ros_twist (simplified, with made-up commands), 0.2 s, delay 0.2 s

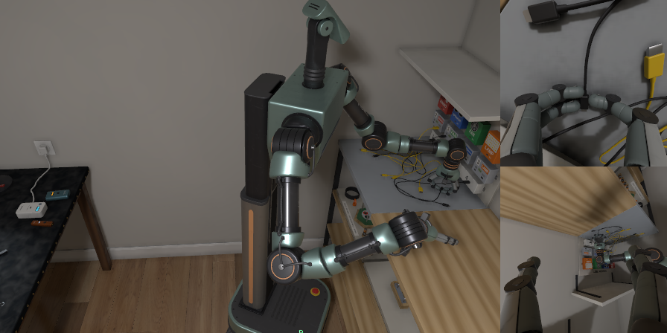R 477 -178 285, 30 76 -58, -93 36 0, 126, tips 0 -75 146, 12 74 147, -12 74 147. L 567 404 -1, 3 11 -99, -98 20 -1, 8, tips 0 15 129, 12 -8 129, -12 -12 130. Base. Camera 324 -1097 1096, -32 73 -60, 91 40 0

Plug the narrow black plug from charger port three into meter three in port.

right_twist: {linear: {x: 0.000, y: 0.000, z: 0.000}, angular: {x: 0.00, y: 0.00, z: 0.00}}
right_gripper: {position: 0.126}
right_thumb: {thumb_x: 0.000, thumb_y: 0.000, thumb_z: 0.000}
right_index: {index_x: 0.000, index_y: 0.000, index_z: 0.000}
right_middle: {middle_x: 0.000, middle_y: 0.000, middle_z: 0.000}
left_twist: {linear: {x: 0.000, y: 0.000, z: 0.000}, angular: {x: 0.00, y: 0.00, z: 0.00}}
left_gripper: {position: 0.000}
left_thumb: {thumb_x: 0.000, thumb_y: -0.070, thumb_z: -0.053}
left_index: {index_x: 0.000, index_y: 0.059, index_z: -0.038}
left_middle: {middle_x: 0.000, middle_y: 0.060, middle_z: -0.039}
cmd_vel: {linear: {x: 0.000, y: 0.000}, angular: {z: 0.00}}
